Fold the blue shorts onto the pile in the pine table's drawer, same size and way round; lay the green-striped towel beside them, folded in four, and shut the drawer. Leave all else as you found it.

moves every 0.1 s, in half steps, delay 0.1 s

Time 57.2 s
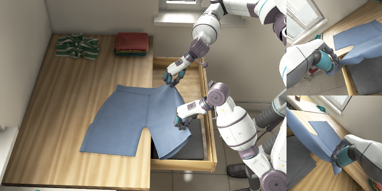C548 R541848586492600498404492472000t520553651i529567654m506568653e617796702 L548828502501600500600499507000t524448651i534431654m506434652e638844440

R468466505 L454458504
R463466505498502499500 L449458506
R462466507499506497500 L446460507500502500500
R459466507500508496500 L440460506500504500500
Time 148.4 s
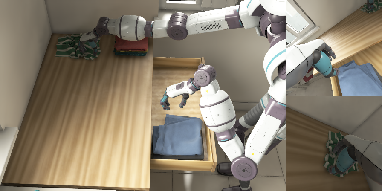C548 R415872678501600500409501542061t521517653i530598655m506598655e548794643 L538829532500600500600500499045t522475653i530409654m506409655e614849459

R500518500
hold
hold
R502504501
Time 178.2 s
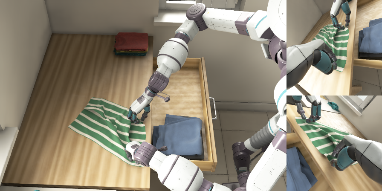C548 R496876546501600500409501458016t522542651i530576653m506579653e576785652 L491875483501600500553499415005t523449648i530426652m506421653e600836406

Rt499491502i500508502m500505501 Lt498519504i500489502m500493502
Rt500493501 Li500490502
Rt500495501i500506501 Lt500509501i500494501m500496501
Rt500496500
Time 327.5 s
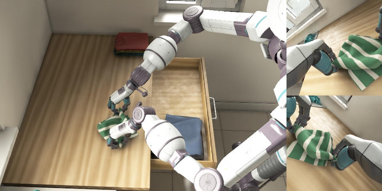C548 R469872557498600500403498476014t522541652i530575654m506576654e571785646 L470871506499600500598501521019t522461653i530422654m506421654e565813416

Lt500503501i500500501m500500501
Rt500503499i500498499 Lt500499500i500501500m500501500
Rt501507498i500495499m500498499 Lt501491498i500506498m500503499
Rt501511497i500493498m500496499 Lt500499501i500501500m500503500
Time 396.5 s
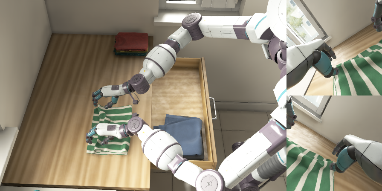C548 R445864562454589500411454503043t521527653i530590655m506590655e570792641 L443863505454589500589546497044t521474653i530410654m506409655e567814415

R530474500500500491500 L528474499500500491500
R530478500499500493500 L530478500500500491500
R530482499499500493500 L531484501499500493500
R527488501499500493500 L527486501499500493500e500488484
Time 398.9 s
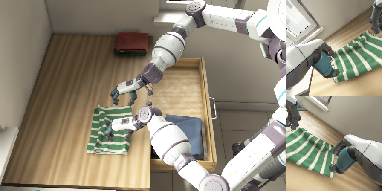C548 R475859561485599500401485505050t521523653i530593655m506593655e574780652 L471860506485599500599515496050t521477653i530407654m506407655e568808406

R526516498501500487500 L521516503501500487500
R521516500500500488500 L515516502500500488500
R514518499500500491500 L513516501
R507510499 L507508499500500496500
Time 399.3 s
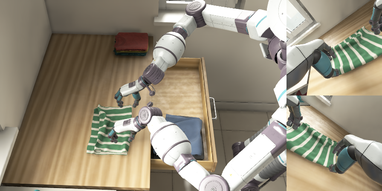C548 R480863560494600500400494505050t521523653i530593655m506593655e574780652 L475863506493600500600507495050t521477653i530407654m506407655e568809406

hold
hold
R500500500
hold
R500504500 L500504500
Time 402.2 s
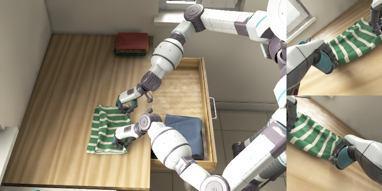C548 R479876560496600500400496505004t522551649i530573652m506577652e573785648 L477875506496600500600504495004t523450650i529427652m506424653e570813408

R497500501t500497502i500501501 L497502501t499506502i500497501m500499501
Rt500503499i500497499m500497500 L497502501t499508503i500497502m500500502
R496502500t500503499i500498500 L496502500t500502501i500497501m500499501
Rt501509497i500494498m500496499 Lt501492498i500505499m500502499
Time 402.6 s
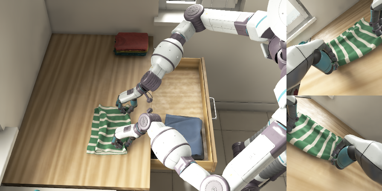C548 R479876560496600500400496505004t522549650i530571652m506575653e573785648 L476875507496600500600504495011t522456652i529424654m506424654e570813408

Rt501511496i500493498m500496499 Lt502482494i500512496m500506497
R497502501t502518493i499488496m500494498 L497504501t503475490i500516494m500508497
Rt502520492i499486495m500494498 L497502501t502479491i500514495m500507498
R497502501t502520491i499485494m500494498 L496502500t502479491
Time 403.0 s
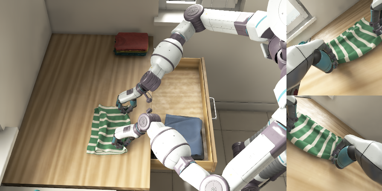C548 R478876561496600500400496505000t522553650i530570653m506570652e572785648 L476875507496600500600504495000t523448650i530428653m506429652e570813408

R497502501t503521491i500484494 Lt502478490i499515494m501505498
R496502500m500495499 L496502500t502478490i499517494m501505498
Rt503522491
Ri499483493m501495498 Lt502477490m500505498
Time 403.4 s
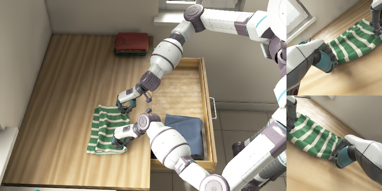C548 R477876561496600500400496505000t523553650i530570653m506568652e572785648 L475875507496600500600504495000t523447650i529428653m506430652e570813409

Rt502523490i499482493m501495498 Lm500506498
Li500518493
Rm500494498 Lt502476489
Lm500506498
Rt502524489i499481492
Li500519493
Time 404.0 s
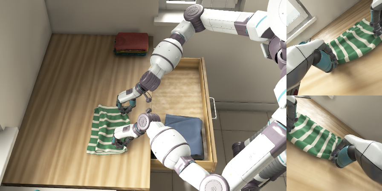C548 R477876561496600500400496505000t523553651i530570653m506567652e572785648 L475875507496600500600504495000t523447651i529428654m506432652e570813409

Lt502475489
hold
Lm501505498
Li499520492m501506497
Lt502474488
hold
Lm500505498
hold
R498500499 L498500499
R496492500 L496492500
R494482499 L494482499
R493474501m500494497 L493474501
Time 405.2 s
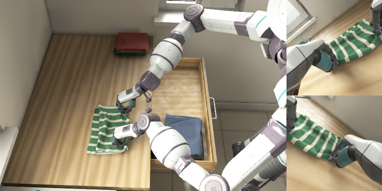C548 R477875560496600500400496505000t523553651i530570653m506567652e572785648 L475875507496600500600504495000t523447651i530428654m506434652e570813409

R493470501 L493470501
R491468500 L493468501e489484496
R488464500 L491466500499500502500e489482496
R487464499 L487464499e488482498
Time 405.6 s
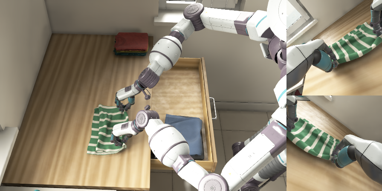C548 R476869560496600500400496505000t523553651i530570653m506565652e571783649 L473869507496600500600504495000t523447651i530428654m506434652e568810408

R486460501 L484462500e488482500
R487462499500500500500 L484462500e487482499
R482458499 L484460500
R480458498 L482456499
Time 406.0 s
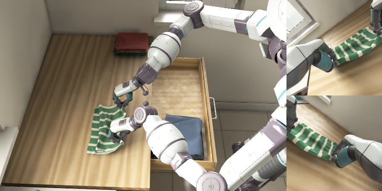C548 R473861561496600500400496505000t523553651i530570654m506565652e570779649 L471861506495600500600505495000t523447651i530428654m506434652e565807408

R479456497499500502500e489476499 L479456500
R476456498 L476456498
R475456500 L475456500502500501500
R473456499 L475456500
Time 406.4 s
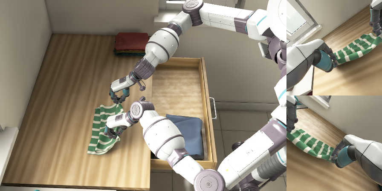C548 R469853560495600500400495505000t523553651i530570653m506565652e568775649 L466852506495600500600505495000t523447651i530428654m506434652e562803409

R470454500502498501500 L473456499
R471456498 L470454497499498502500e480472507
R469458499 L470458497
R467458498 L466458500
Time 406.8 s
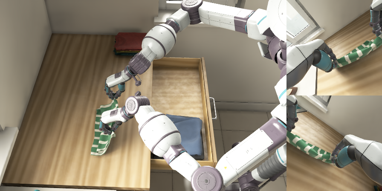C548 R463844560494600500400494504000t523553651i530570653m506565652e566771647 L461844506495600500600505495000t523447651i530428654m506434652e559799410

R466460500e483478489 L466458500
R466458500499500502500e483476489 L466460500
R466460500 L466458500
R464462499 L464462499
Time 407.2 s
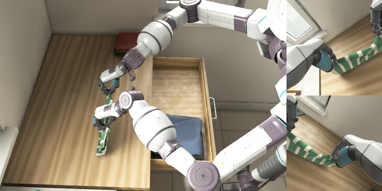C548 R456836560494600500400494504000t523553651i530570653m506565652e563767645 L454835506494600500600506496000t523447651i530428654m506434652e555794413

R464464499 L464462499
R464466499 L464468499
R463468500 L464470499501500503500
R463468500501500503500 L466470500
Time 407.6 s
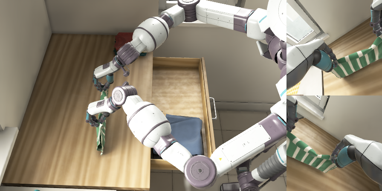C548 R449828559494600500400494504000t523553651i530570653m506565652e559764642 L447828506494600500600506496000t523447651i530428654m506434652e551790416

R466470500e484482484 L466472500e483476514
R469474499 L466472500
R468476500 L466474500
R469480499 L470480500500498500500
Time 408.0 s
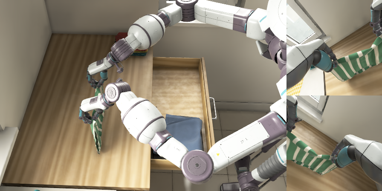C548 R442822559493600500400493504000t523553651i530570653m506565652e556761638 L440822505493600500600507496000t523447651i530428654m506434652e548786419

R469482499 L470482500
R472482501 L473482499
R475484500 L475486500
R478486499 L478486502
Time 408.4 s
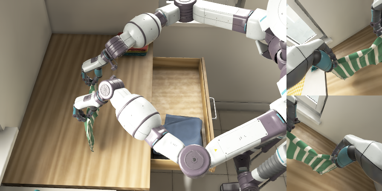C548 R436819559493600500400493504000t523553651i530570653m506565652e553760635 L434818505494600500600506497000t523447651i530428654m506434652e546783423

R484490500 L482490499
R492496502 L491494500501500503500
hold
hold
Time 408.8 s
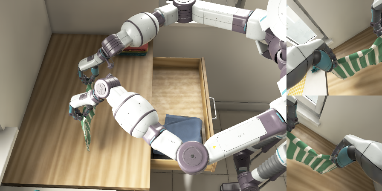C548 R432816559493600500400493504000t523553651i530570653m506565652e552759632 L430816505493600500600507497000t523447651i530428654m506434652e544781425

hold
hold
hold
hold
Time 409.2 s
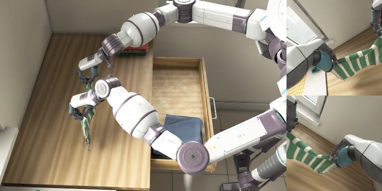C548 R432816559493600500400493504000t523553651i530570653m506565652e552759633 L431816505492600501600508497000t523447651i530428654m506434652e544782425

hold
hold
hold
hold
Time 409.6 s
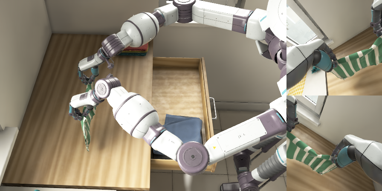C548 R432816559493600500400493504000t523553651i530570653m506565652e552759633 L431816505492600500600508497000t523447651i530428654m506434652e544782425

hold
hold
hold
hold
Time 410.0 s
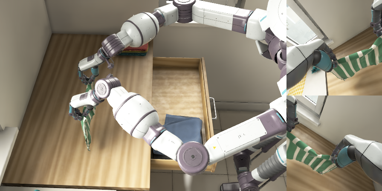C548 R432816559493600500400493504000t523553651i530570653m506565652e552759633 L431816505492600500600508497000t523447651i530428654m506434652e544782425

R500506500 L500508500
R500514500 L500514500
R501522498 L502522501
R503522499e502504501 L502522501
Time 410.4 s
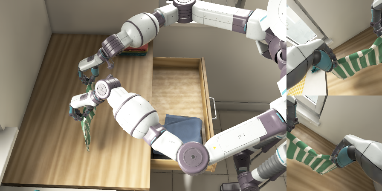C548 R432818559493600500400493504000t523553651i530570653m506565652e552760632 L431817505493600500600507497000t523447651i530428654m506434652e545782425

R503524499e502504501 L503524499
R504524500 L503524499
R504526500 L505526498
R506526501 L507528499
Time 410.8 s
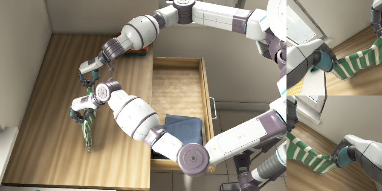C548 R433822559493600500400493504000t523553651i530570653m506565652e552761632 L431822505492600500600508497000t523447651i530428654m506434652e546785425

R509528500 L509526500e506506494
R513528501 L512528500
R516526500 L516526500
R520528502 L521530500
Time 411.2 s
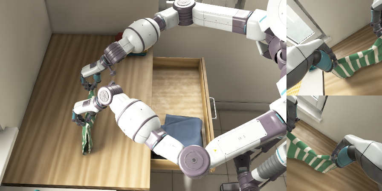C548 R435828559493600500400493504000t523553651i530570653m506565652e553764633 L433827505492600500600508497000t523447651i530428654m506434652e547786424

R522528501 L522526501
R525524500 L525524500
R528526499 L529524502
R532526500 L531526501499500497500
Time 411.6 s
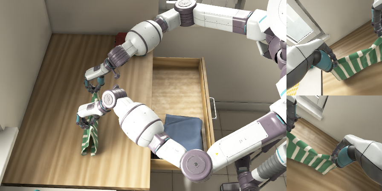C548 R439833559493600500400493504000t523553651i530570653m506565652e555767635 L437833505492600501600508497000t523447651i530428654m506434652e549790421

R533526502e514506519 L532524500
R534524500e513504518 L532526500
R532526500 L532528500
R532526500 L532526500e514512483
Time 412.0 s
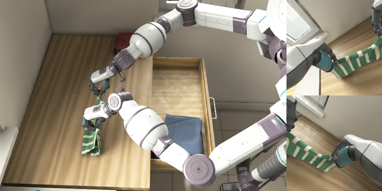C548 R445838559493600500400493504000t523553651i530570653m506565652e558768639 L444838506493600500600507497000t523447651i530428654m506434652e552794418

R533526502 L532524500
R534528500 L534526500
R535528499 L533530502
R532526500 L531526501
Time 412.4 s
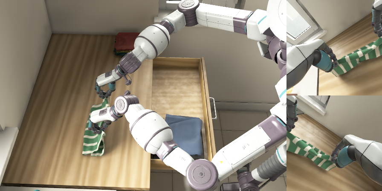C548 R452844559493600500400493504000t523553651i530570653m506565652e561771642 L450843505493600500600507497000t523447651i530428654m506434652e555797415

R531526501500498496500 L530526499499500497500
R531528501499498493500 L532528500499500493500
R530526499499500490500 L530526500500500491500
R532526500500500491500e506500506 L530526500500500491500
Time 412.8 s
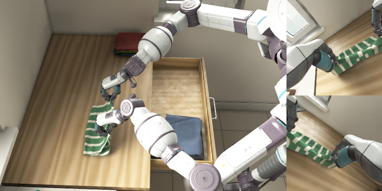C548 R459849560495600500400495503000t523553651i530570653m506565652e564774644 L457849506495600500600505497000t523447651i530428654m506434652e558801413

R531526501500500491500e506500506 L531526501500500491500
R531526501500500491500e506502506 L531526501499500490500
R530526500499500490500e506506506 L530524500499500490500
R530526500500500491500e506506506 L530526500500500491500
